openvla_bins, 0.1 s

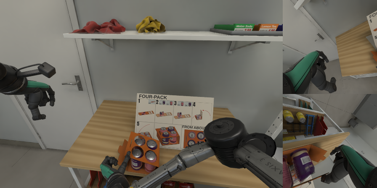R -95 282 555, 20 -35 92, -82 44 35, 53, tips 14 0 125, 15 93 126, 6 44 74, -10 40 66, -21 39 59. L -316 59 423, -1 87 49, 21 48 -85, 37, tips 15 -11 112, 15 -82 113, 6 -43 74, -10 -41 66, -21 -39 59. Base. Camera 1469, 0 -87 -50

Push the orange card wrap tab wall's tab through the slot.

128 128 128 128 128 128 141 128 128 128 128 128 128 128 128 128 128 128 128 128 128 128 128 128 128 128 128 128 99 128 128 128 128 128 128 128 128 128 128 128 128 128 128 128 128 128 128
